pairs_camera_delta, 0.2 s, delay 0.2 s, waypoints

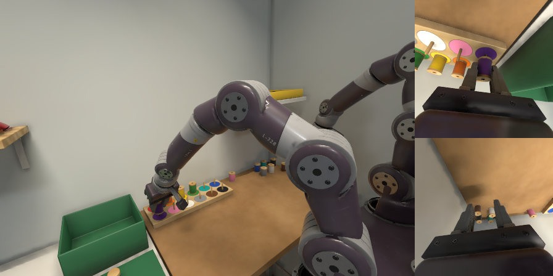R 433 77 827, -13 84 52, -82 21 -53, 44. L -172 233 666, -30 72 63, -77 20 -60, 30. Base. Camera 1246, -7 -97 -25

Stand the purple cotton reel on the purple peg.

R: position x=+0 y=+0 z=+0 rotation rx=+0.0 ry=-0.1 rz=-0.1 | L: position x=+1 y=+13 z=+3 grip=-3 | base forward=+0 left=+0 turn_left=+0.0
